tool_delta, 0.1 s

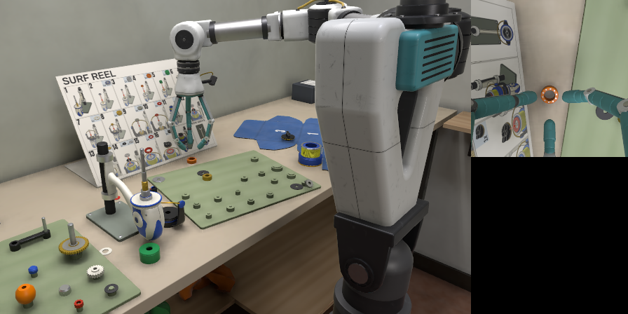R -123 429 1098, 0 100 0, 19 0 -98, 37, tips 0 -25 200, 22 13 200, -21 13 200. Camera 486, 0 39 92, 100 -1 0

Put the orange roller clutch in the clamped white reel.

R499500505500500500499t500500500i500500500m500500500
